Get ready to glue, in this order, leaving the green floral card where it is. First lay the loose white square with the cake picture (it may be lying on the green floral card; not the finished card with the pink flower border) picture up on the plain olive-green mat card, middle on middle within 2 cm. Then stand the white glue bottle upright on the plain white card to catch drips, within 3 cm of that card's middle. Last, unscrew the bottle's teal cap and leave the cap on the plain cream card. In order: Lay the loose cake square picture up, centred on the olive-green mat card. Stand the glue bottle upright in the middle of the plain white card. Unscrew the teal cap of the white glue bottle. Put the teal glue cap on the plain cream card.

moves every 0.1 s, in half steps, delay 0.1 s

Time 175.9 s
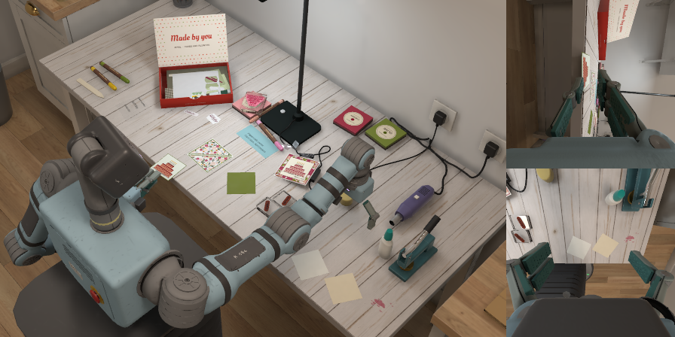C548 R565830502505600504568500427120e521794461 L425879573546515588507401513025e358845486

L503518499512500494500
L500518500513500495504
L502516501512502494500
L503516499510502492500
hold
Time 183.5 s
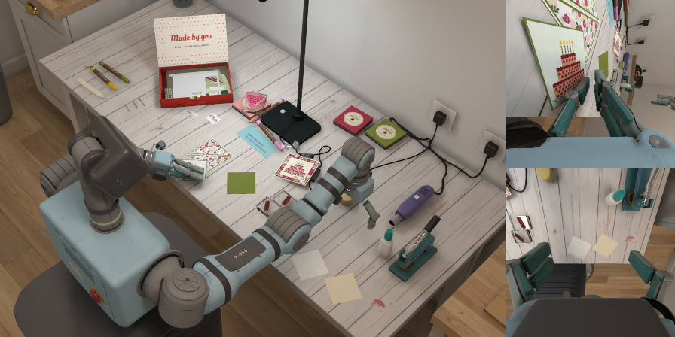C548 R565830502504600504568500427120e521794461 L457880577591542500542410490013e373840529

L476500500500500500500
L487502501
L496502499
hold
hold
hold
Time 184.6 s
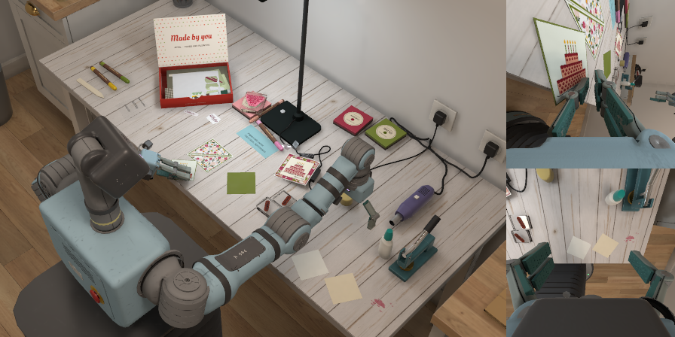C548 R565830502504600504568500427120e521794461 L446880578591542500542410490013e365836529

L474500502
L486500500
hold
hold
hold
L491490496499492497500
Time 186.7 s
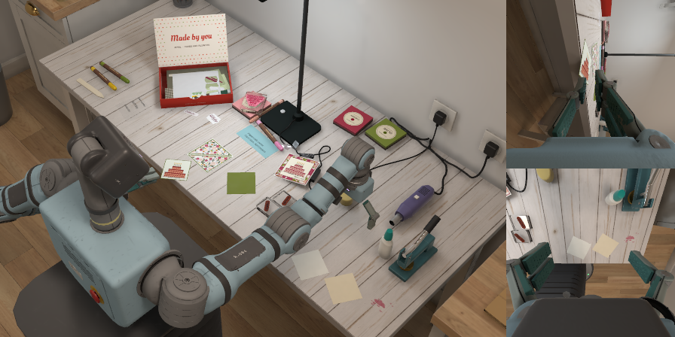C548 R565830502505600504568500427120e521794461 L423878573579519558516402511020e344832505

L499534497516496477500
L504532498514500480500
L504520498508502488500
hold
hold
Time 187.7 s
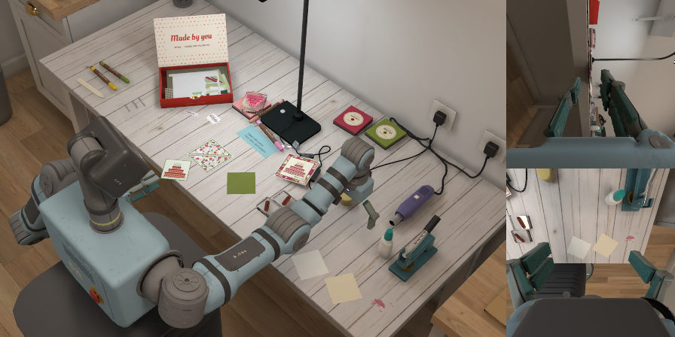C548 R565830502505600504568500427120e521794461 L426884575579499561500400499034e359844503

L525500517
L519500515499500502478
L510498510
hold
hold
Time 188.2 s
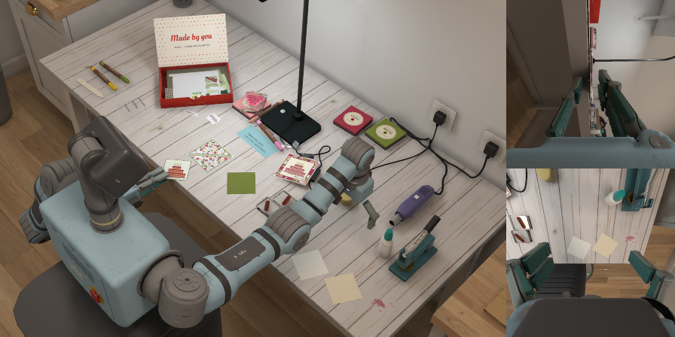C548 R565830502505600504568500427120e521794461 L431884579579500561500400500012e362845505

L500500500500500500488
hold
hold
hold
hold
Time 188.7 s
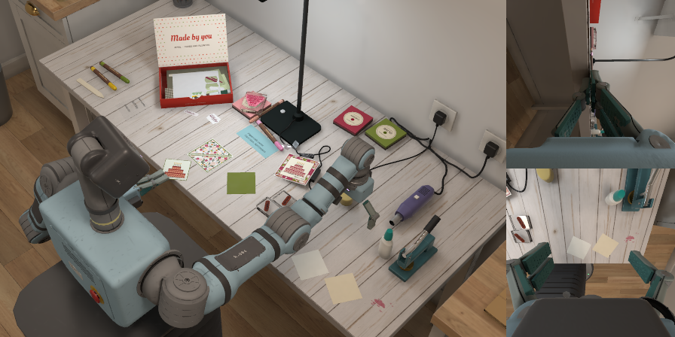C548 R565830502505600504568500427120e521794461 L431884579579500561500400500000e362845505

hold
L500496500
L506474499
L517452497503500502500
L548448490505500511500
L579456484506502519500
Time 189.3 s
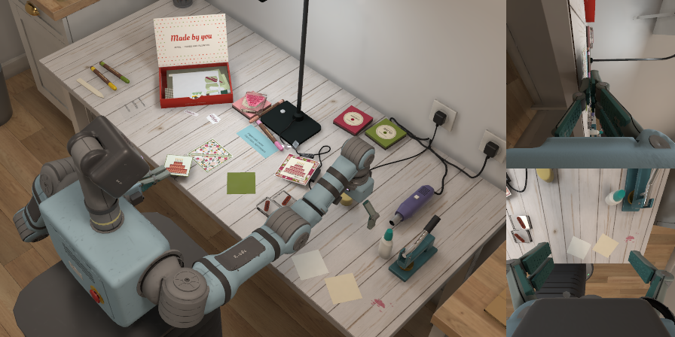C548 R565830502505600504568500427120e521794461 L436877578579502561504400498000e358843504

L592462483506502526500
L589468484503502531500
L581472485497498532500
L570472487492496529500
L563472485485496526500
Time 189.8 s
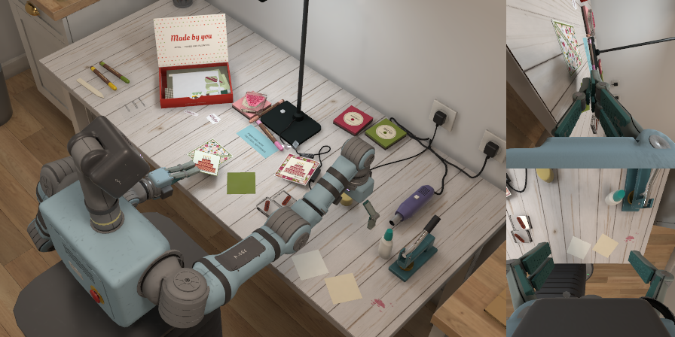C548 R565830502505600504568500427120e521794461 L459869575574523563530405499000e370850500

L565476487480498525500
L567478488477502526500
L571478488476504527500
L575478486477508530500
L578476486476514532500
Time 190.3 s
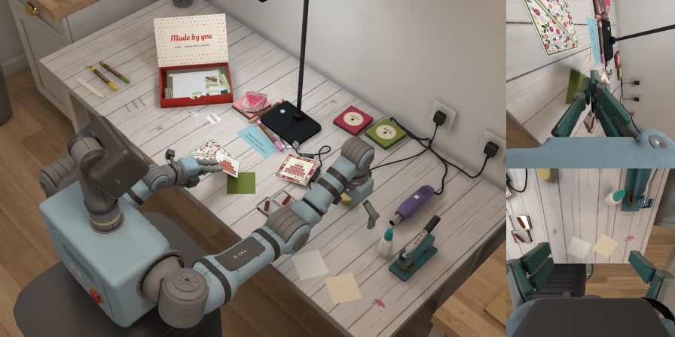C548 R565830502505600504568500427120e521794461 L478863571565552555554417516000e398854503

L570478487479516527500
L557480488485514521500
L532488493491510513500
L509494497497504505500
hold
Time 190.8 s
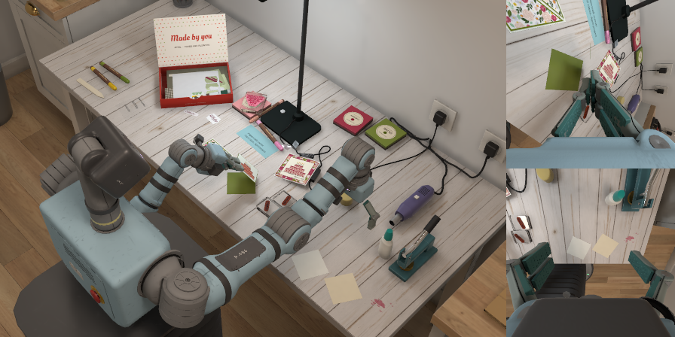C548 R565830502505600504568500427120e521794461 L490859569560569542568429519000e418849509

hold
L500512500
L500524500
L500526500
L498522499500500500510
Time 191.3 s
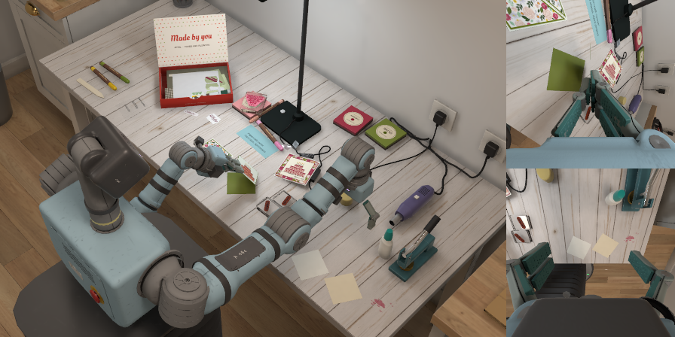C548 R565830502505600504568500427120e521794461 L490863569560569542568429519000e416850508

L494518498
L491514496500500500530
L485520494
L477528494500500500521
L473530493
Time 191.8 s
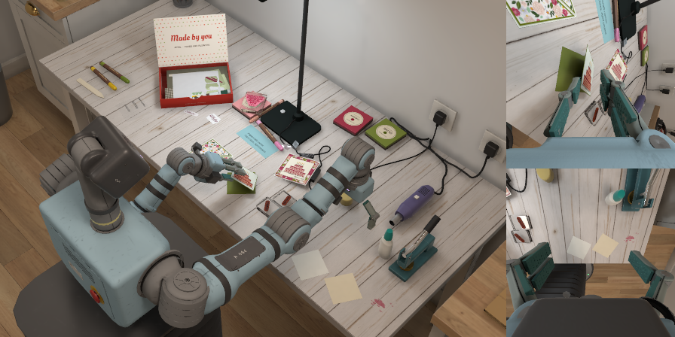C548 R565830502504600504568500427120e521794461 L487868568560569542568429519040e411851506

L471532492
L476528493
L482520495
hold
L497504498
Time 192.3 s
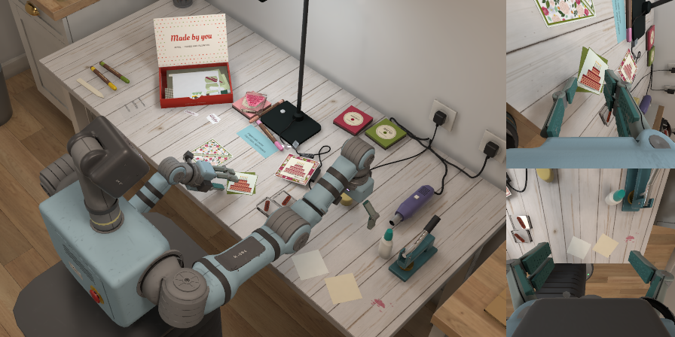C548 R565830502505600504568500427120e521794461 L481874566560569542568429519046e405853504

hold
L500500500
L500498500
L492500497
L486500495
L479496495
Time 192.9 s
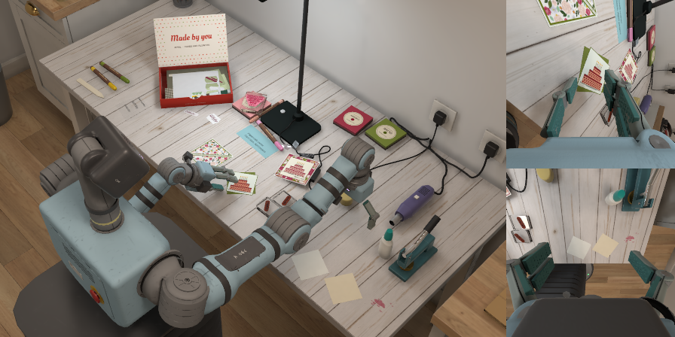C548 R565830502504600504568500427120e521794461 L480875566560569542568429519046e403853503

L476490493501500498500
L475468487507502497500
L478444482511504495500
L482436480512506494500
L485444483512506494500
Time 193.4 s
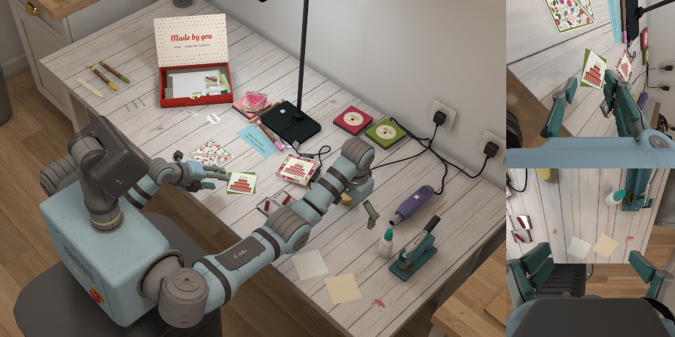C548 R565830502504600504568500427120e521794461 L474866562562565544566426514046e395854502

L491466492508504496500
L497490498
hold
hold
R504510501516510511493
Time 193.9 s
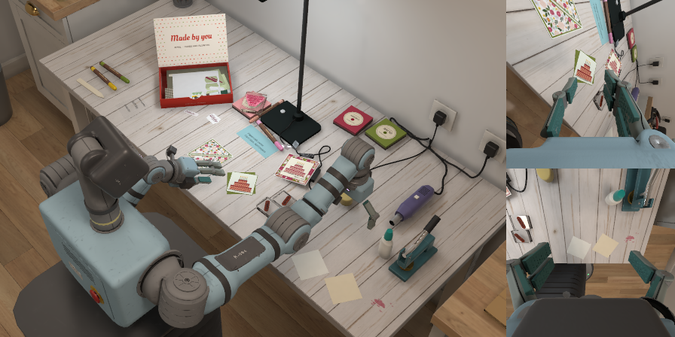C548 R565830502505600504568500427120e521794461 L472860561565561545565424509046e394854502

R509520501536518522486
R514524500547520527500
R514522500551520525492
R513520499553518522500
R512518501557518520496
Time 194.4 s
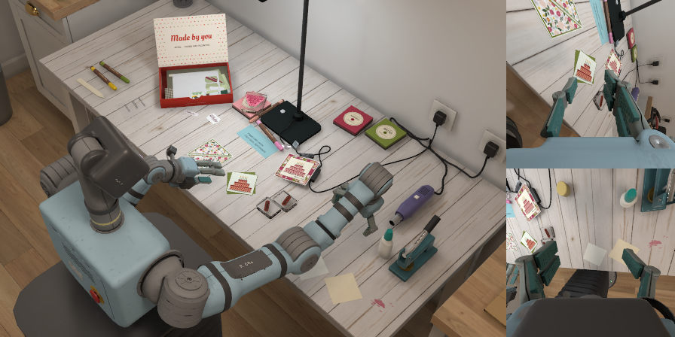C548 R567835503489592539553538424100e528806447 L472860561565561545565424509046e394854502

R511516502556520517500
R509514501557524513496
R510512500554526510500
R510510500554530510496
R509510501551534514500
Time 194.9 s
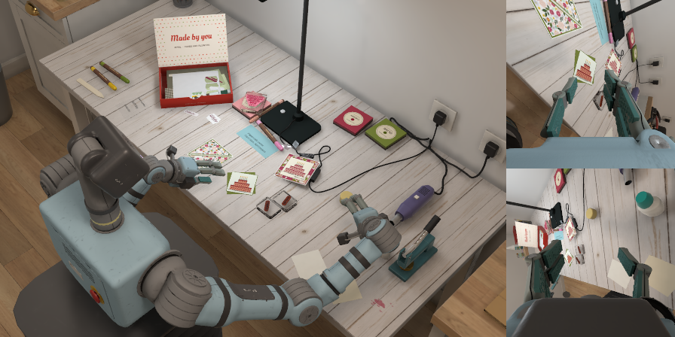C548 R570839503492560580532577445090e525825426 L472860561565561545565424509046e393854502

R507510500550536515497
R508508498546538517500
R508508498545538519500
R508508498543540522500
R508508498542540524495
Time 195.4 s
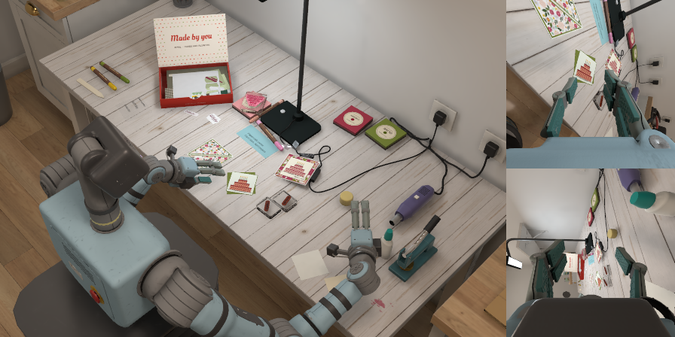C548 R573841504517522596504597477084e513839413 L472860561565561545565424509046e394854502

R508508498541538526500
R508508498540538527497
R507508497537536531500
R507508497539536532500
R508508496538536533500
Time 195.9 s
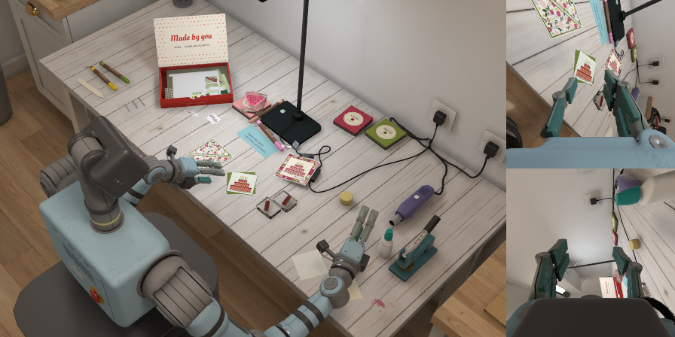C548 R575843503547497588476596516076e500848415 L472860561565561545565424509046e394854502

R508510496537534535494
R507510497538534536500
R507512497537532538497
R507512497537530538500
R508512496536530539497
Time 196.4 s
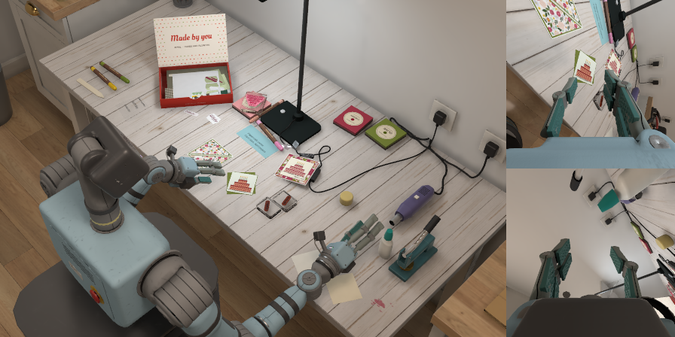C548 R577846502573490567459572556067e489851425 L472860561565561545565424509046e394854502

R509518497536528539500
R508526498537528542497
R507534497533526544500
R507546497530524548497
R507560497526522547500
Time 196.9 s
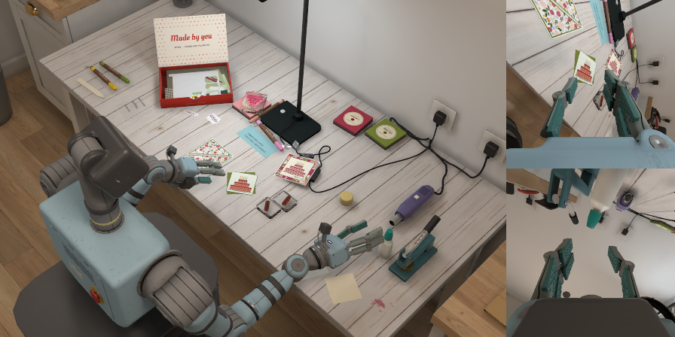C548 R579852501589503545456532584058e485850434 L472860561565561545565424509046e394854502

R506570499523520548500
R504566498518516541500
R503558499512512532500
R500536500505506521500
R500514500502502508497
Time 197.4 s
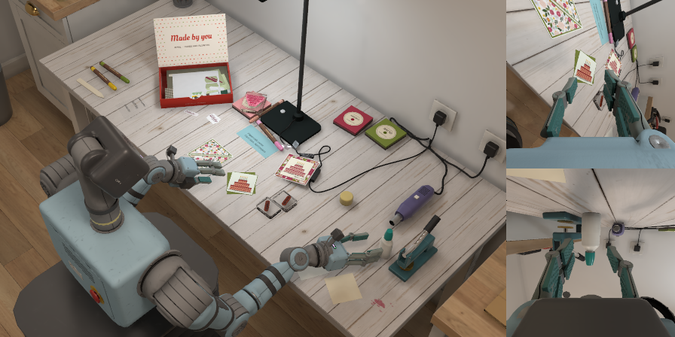C548 R581869501589529534464501593057e487847439 L472860561565561545565424509046e394854502

R500500500499500502497
hold
R500498500500500500500
hold
hold
R522504508
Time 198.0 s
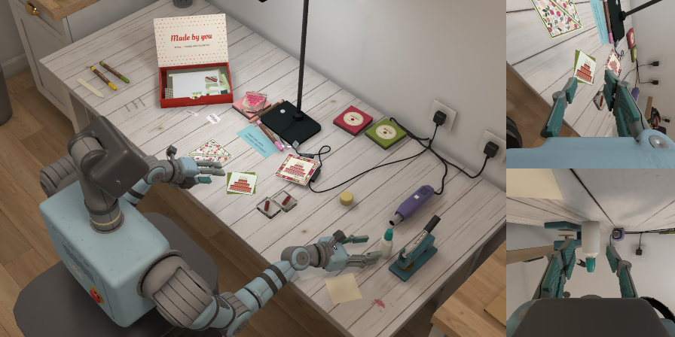C548 R581869501589531534464500593054e487847439 L472860561565561545565424509046e394854502

R540510516
R546512517
R542510517
R536508515
R531506512
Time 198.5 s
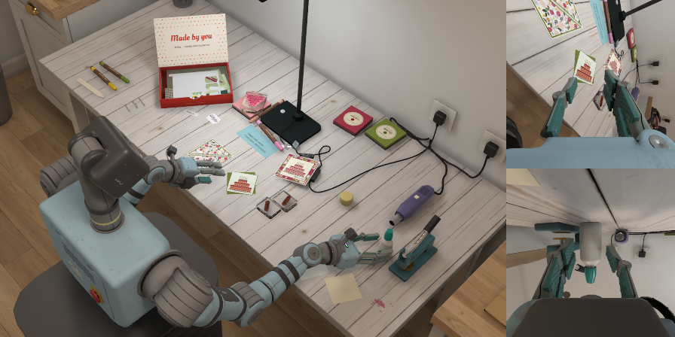C548 R591872505589530534464500593054e499840445 L472860561565561545565424509046e394854502

R517504507
hold
hold
R500498500500500500490
hold
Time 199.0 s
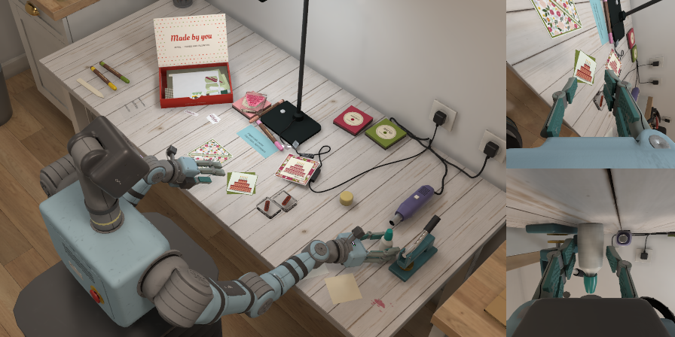C548 R594872506589531534464500593054e502837446 L472860561565561545565424509046e394854502

hold
hold
R500500500500500500490
hold
hold
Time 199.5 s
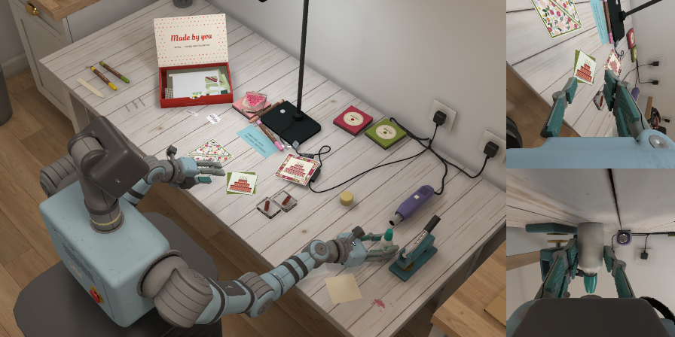C548 R594872506589531534464500593039e502837446 L472860561565561545565424509046e394854502

hold
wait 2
R491484496
R477470491
R455466484503494492500
R440468478508486481500
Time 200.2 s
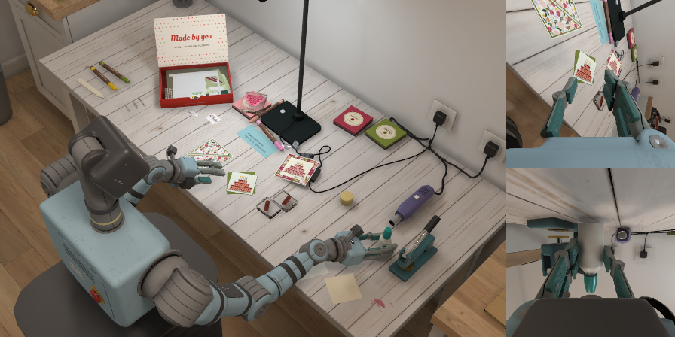C548 R590869505589531535463500593038e495843442 L472860561565561545565424509046e394854502

R439470480513476475500
R446476487513466470500
R454482493510458471500
R462484496508456474500
R463484497506454477500
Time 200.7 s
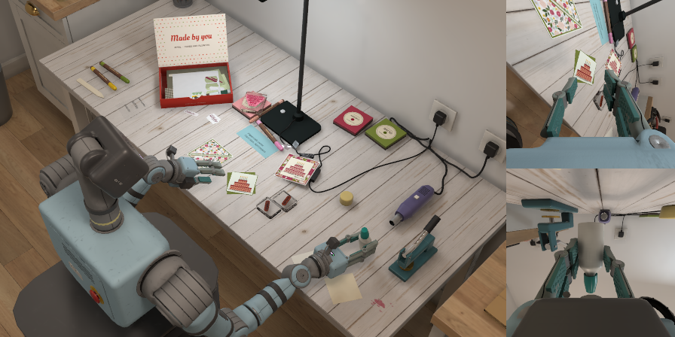C548 R576862502579507560439503579038e486852425 L472860561565561545565424509046e394854502

R461488497502450480500
R461494497497448486500
R462498496495450489500
R460502494492448494500
R458506493489448498500
